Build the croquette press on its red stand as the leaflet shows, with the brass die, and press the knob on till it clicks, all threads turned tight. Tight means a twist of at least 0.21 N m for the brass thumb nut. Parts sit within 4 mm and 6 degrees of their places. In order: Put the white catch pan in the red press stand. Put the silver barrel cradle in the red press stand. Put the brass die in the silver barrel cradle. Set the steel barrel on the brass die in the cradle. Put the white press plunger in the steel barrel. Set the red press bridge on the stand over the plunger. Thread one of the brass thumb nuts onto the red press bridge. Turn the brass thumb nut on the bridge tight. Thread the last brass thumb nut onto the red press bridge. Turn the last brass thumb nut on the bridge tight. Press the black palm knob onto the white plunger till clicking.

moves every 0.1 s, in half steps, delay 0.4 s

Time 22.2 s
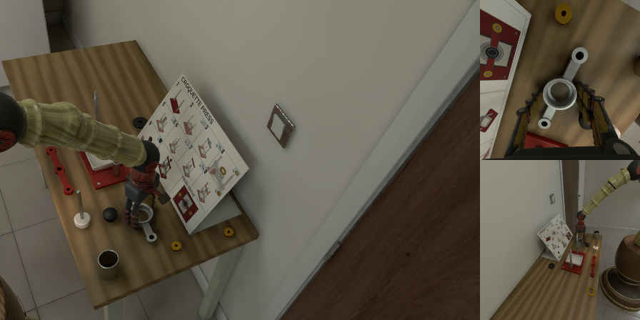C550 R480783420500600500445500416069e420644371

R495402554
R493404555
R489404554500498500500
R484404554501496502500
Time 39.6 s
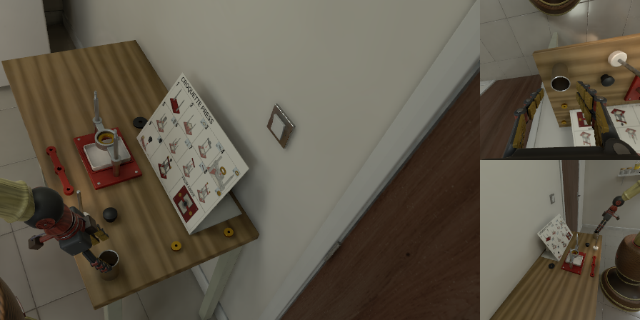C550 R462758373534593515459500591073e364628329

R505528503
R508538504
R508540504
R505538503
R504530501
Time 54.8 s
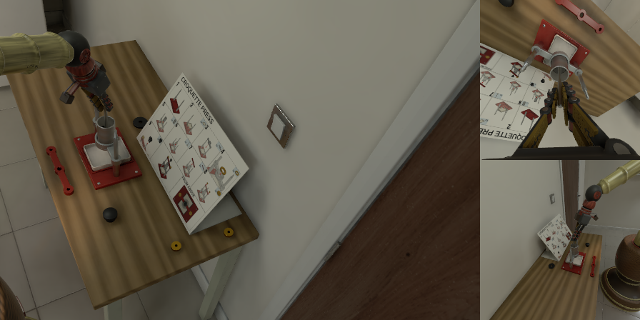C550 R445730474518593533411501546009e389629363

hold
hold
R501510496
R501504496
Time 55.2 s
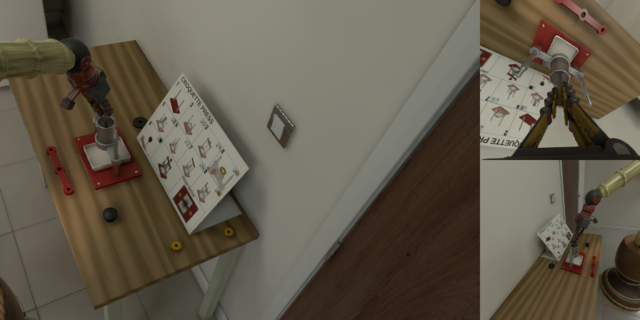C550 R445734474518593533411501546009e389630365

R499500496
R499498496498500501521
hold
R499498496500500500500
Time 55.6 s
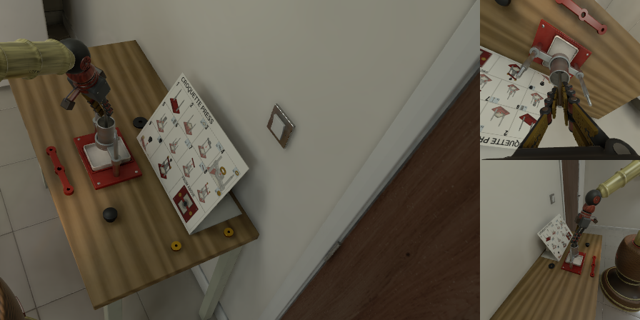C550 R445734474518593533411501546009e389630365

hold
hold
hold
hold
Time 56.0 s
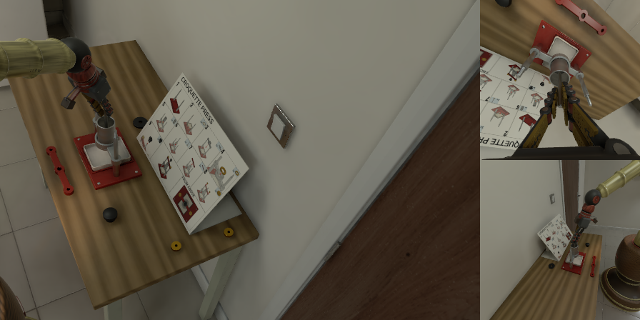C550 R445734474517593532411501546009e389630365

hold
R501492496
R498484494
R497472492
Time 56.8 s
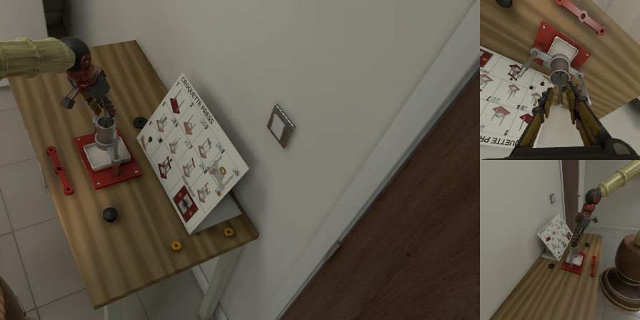C550 R445732474517593533411501546030e389630364

R436524446482460497500
R432552447476450497500
R435574456474444498500
R443588468475444500500
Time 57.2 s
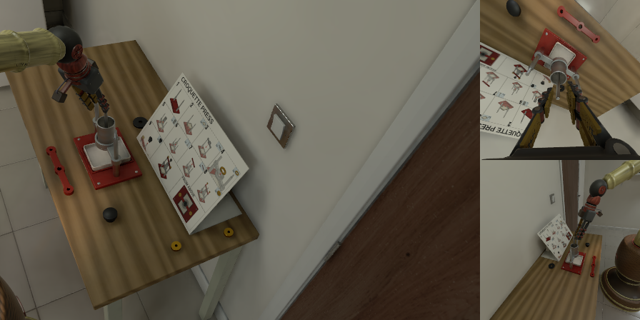C550 R440724468516594531408503539030e386627358

R451596480477444501500
R456598489477444501500
R459598490478444503500
R461592490482448504500
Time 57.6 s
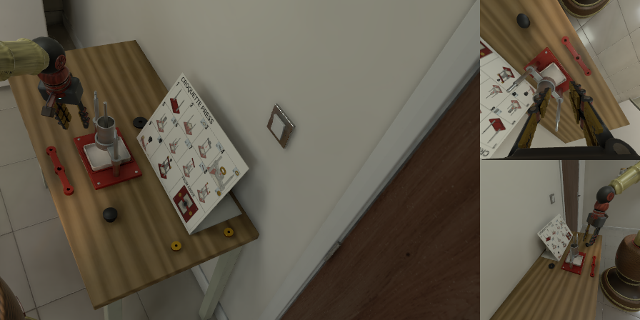C550 R426736458509598520400508503046e383627355

R468582487489462504500
R476570485492478503500
R485556488496490501500
R491544492
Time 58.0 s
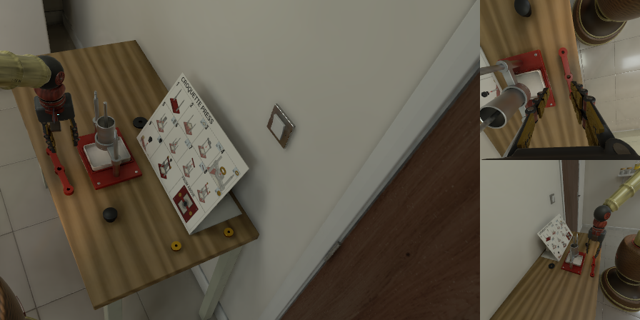C550 R417758457502600505408504461048e386631368

R497528497
R499516496
R499506498
hold
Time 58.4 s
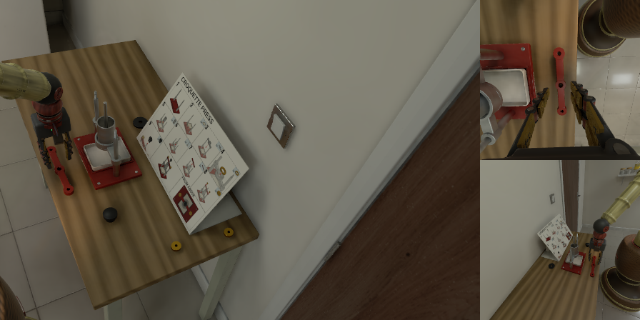C550 R412773454500600499415500448048e387636377

hold
hold
R499508496
R499520496501498502500
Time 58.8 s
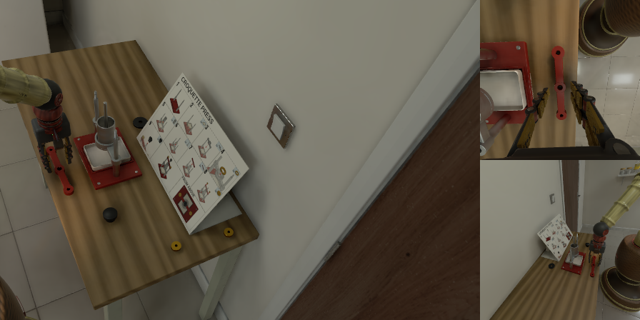C550 R412776454500600500415500448048e388638379

R499530496
R500528500502498499475
R499522498
R499514496
R501506496
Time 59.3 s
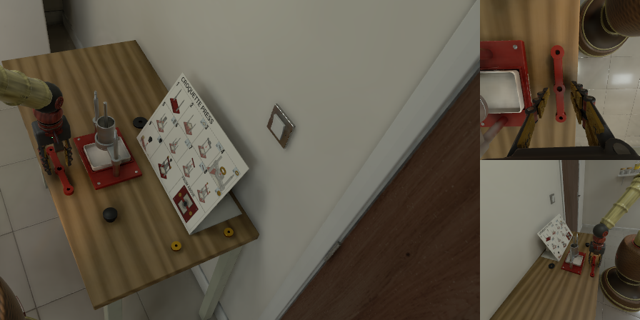C550 R412780454499600500415499447048e388639380

hold
hold
hold
hold
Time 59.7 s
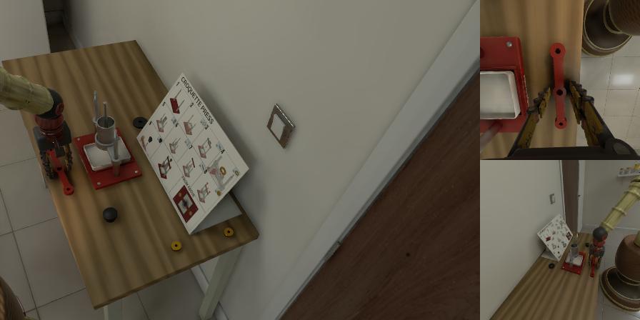C550 R412785454500600500415500447041e389641383

R499486498
R499472498
R500450500500500500490
R502432499
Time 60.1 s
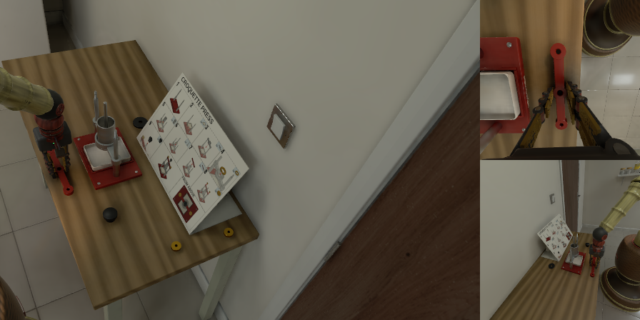C550 R412785454500600500415500447028e389641383

R509412501
R515400506500502500500
R520394510
R525394511
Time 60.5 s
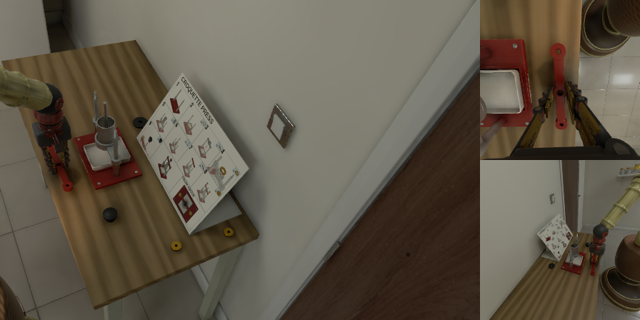C550 R412778455500600500415500447028e389639380

R524394509500502500500
R522392510
R520392508
R520394508
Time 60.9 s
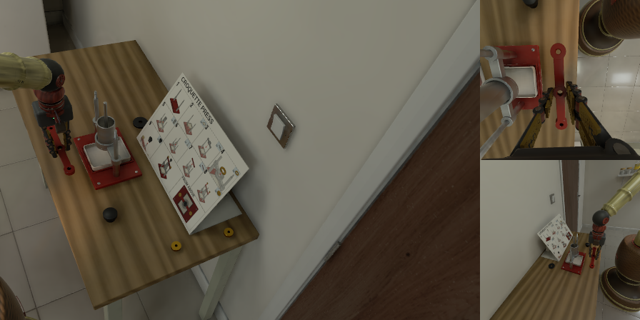C550 R415758456500600501415500447028e387633372

R525398513
R534402520
R547416529
R557432534500502500500
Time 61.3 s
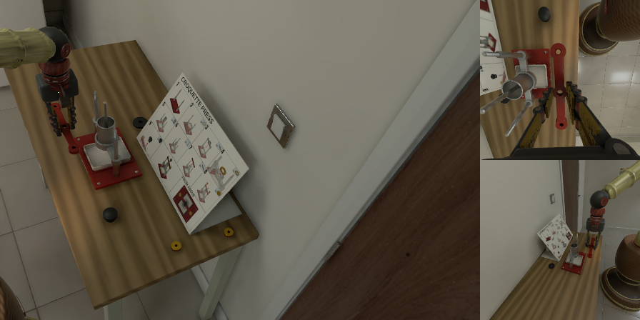C550 R420735459500600501414500448028e386629366

R560460535
R555484532
R542508524
R527520516
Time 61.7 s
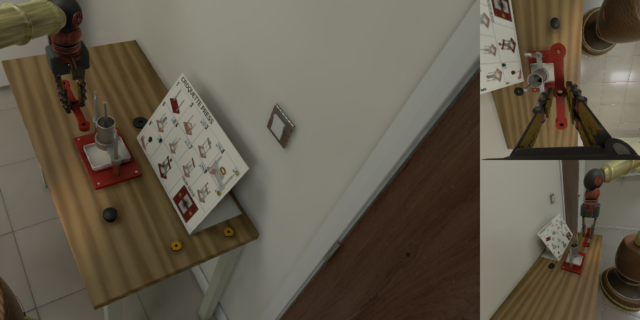C550 R428717464500600500414500448028e388628367

R513520506
R504512499
R501504496
hold
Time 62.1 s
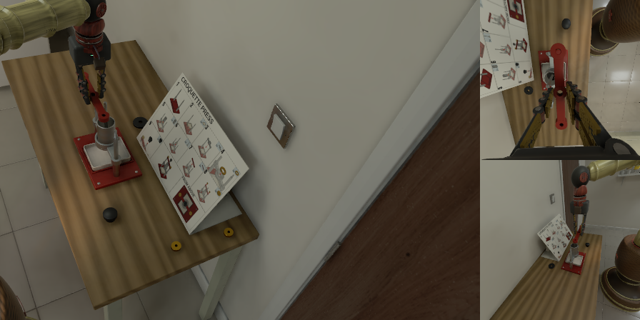C550 R439715471499600500414499449028e394632376

hold
hold
R509498501
R516498505
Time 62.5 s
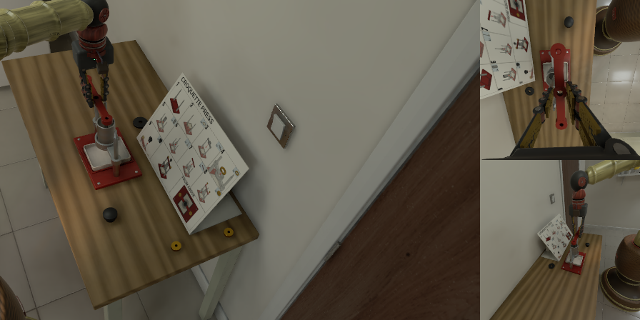C550 R440718471500600501414500449028e395633377

R524502509
R524506509
R515512506
R504514501
R499522496
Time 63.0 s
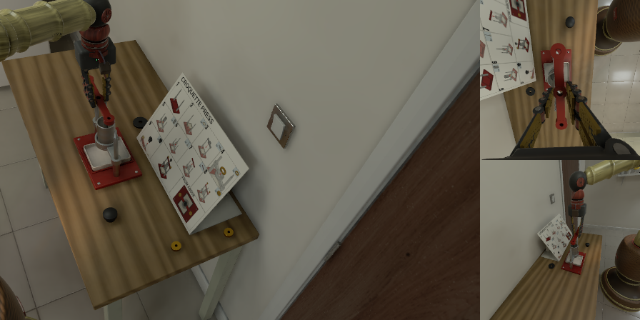C550 R442718472500600500414500449028e396634378

R498528494
R501528496
R501524497
R501520497
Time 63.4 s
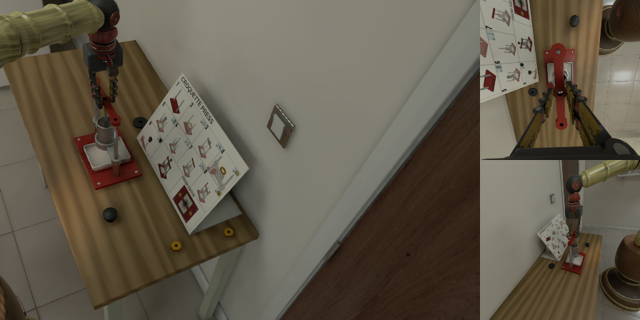C550 R445722474500600500414500449028e398636381

R499522496
R499526496
R499530498
R501520497
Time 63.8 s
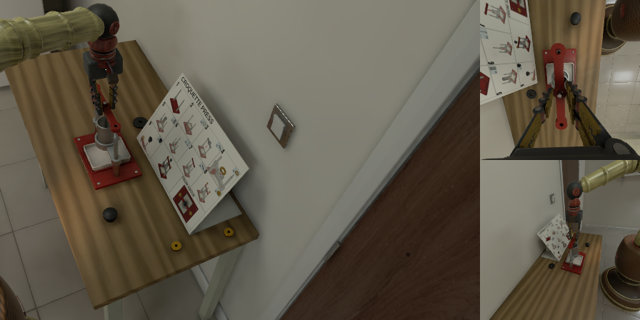C550 R445728474500600500414500449028e398637382

R501512496
hold
R499500496
hold
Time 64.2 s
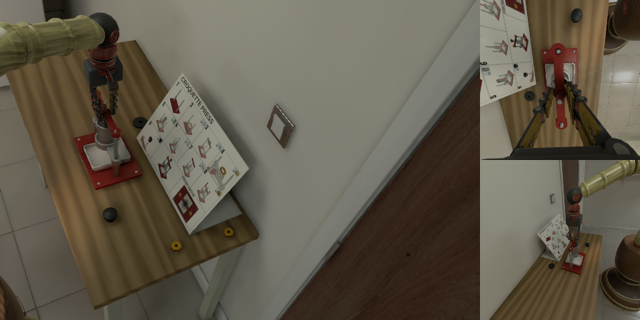C550 R445734474500600500414500449028e399638383

hold
R499498498498500501516
hold
hold
R499498496
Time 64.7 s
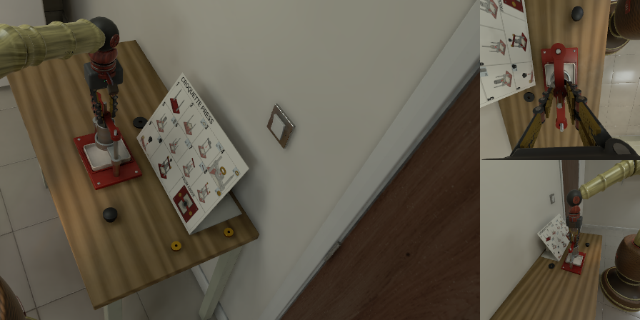C550 R445736474500600501414500449028e399638383

hold
hold
R501490497
R501480497
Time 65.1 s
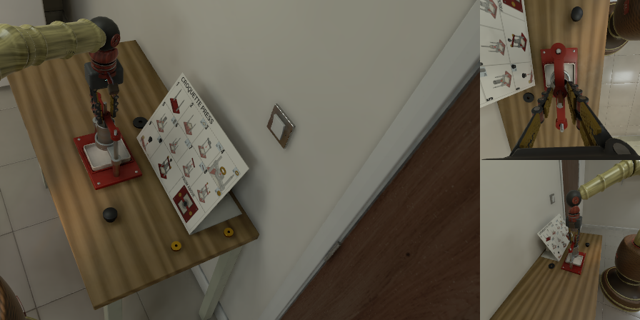C550 R445736474499600500414499449034e399638384

R504464492502498499500
R510448484502494499500
R526446464500484500500
R546458443499466498500
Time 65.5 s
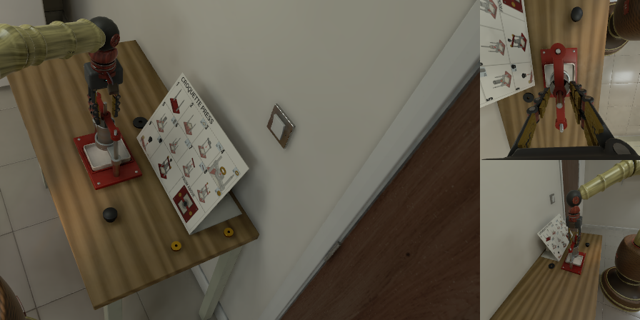C550 R445736474499600500414499449044e399638383

R560476427499450498500
R566490419500442500500
R567500417500440500503
R567510417499440498500
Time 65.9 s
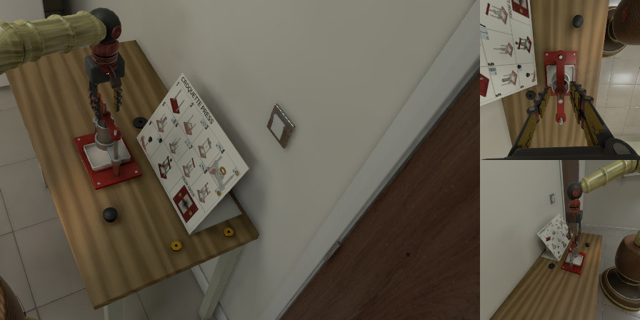C550 R448727471500600500417500444044e399636380

R566520419499438498500
R567532421497438499500
R563542424497440499500
R560552427499444498500
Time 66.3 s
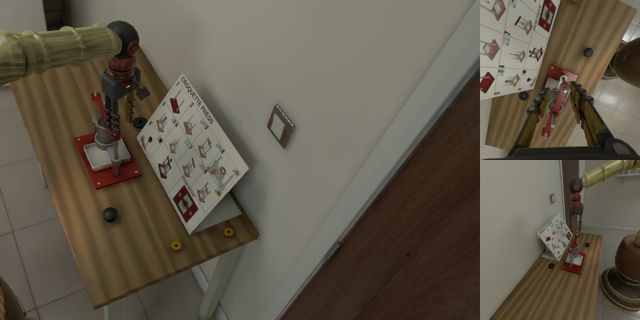C550 R461725455499600501445500416044e401633371

R557556431499456498500
R555560431499474498500
R553564432
R553564432499498498500
